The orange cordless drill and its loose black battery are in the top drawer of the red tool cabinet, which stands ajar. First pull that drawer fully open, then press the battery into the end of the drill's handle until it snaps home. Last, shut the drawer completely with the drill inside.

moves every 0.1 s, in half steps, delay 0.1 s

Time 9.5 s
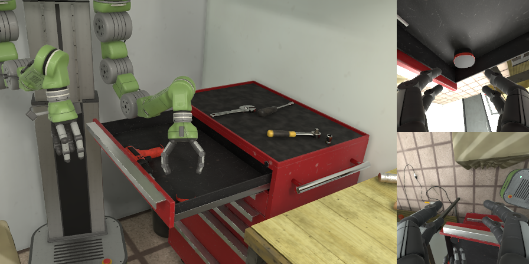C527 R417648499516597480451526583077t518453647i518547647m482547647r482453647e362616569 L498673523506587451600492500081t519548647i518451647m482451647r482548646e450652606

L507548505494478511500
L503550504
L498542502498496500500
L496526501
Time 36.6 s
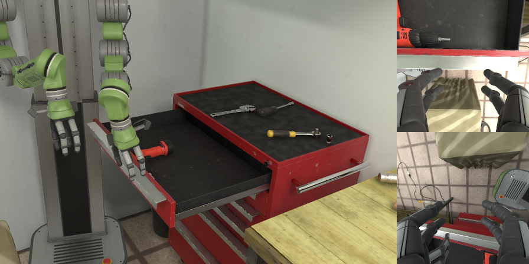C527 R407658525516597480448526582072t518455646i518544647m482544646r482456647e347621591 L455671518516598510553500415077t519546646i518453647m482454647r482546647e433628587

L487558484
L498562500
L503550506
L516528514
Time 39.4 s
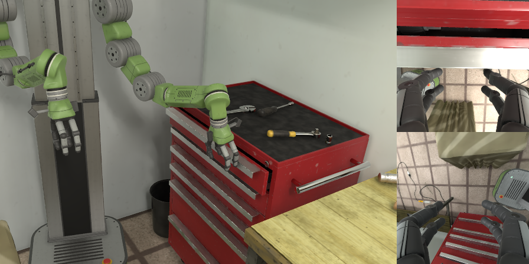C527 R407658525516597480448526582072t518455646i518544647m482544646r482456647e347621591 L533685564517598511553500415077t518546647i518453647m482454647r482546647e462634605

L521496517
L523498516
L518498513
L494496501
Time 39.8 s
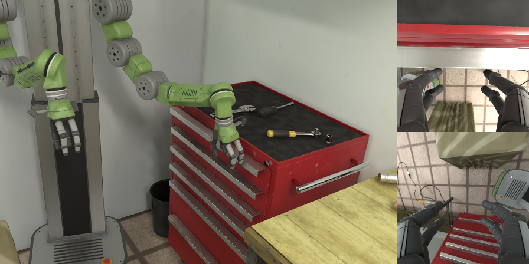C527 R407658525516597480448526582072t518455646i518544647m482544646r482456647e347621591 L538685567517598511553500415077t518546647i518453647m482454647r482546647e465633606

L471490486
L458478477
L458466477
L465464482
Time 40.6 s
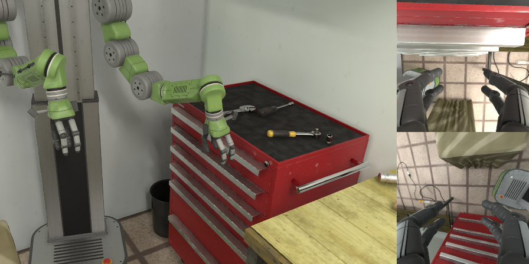C527 R407658525516597480448526582072t518455646i518544647m482544646r482456647e347621591 L528677561518598511553500415077t518546647i518453647m482454647r482546647e460633604

hold
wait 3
L498498502
hold
hold
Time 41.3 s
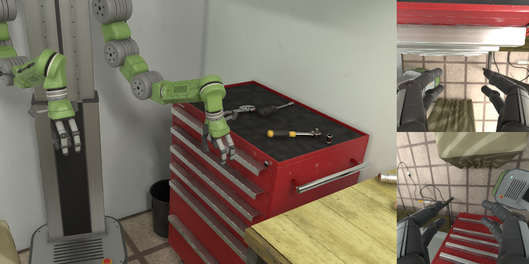C527 R407658525516597480448526582072t518455646i518544647m482544646r482456647e347621591 L528677561518598511553500415077t518546647i518453647m482454647r482546647e460632604

hold
hold
hold
hold
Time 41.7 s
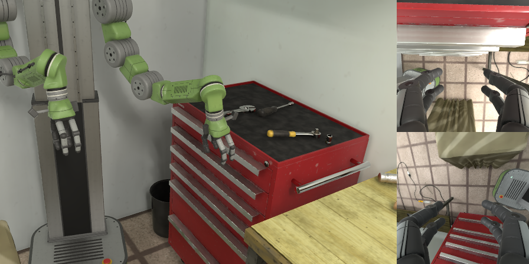C527 R407658525516597480448526582072t518455646i518544647m482544646r482456647e347621591 L528677561517598511553500415077t518546647i518453647m482454647r482546647e461632604

hold
hold
hold
hold
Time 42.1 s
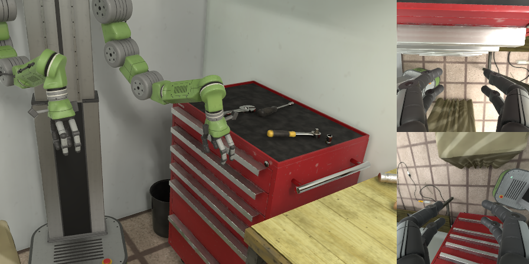C527 R407658525516597480448526582072t518455646i518544647m482544646r482456647e347621591 L528677561517598511553500415077t518546647i518453647m482454647r482546647e461632604

done
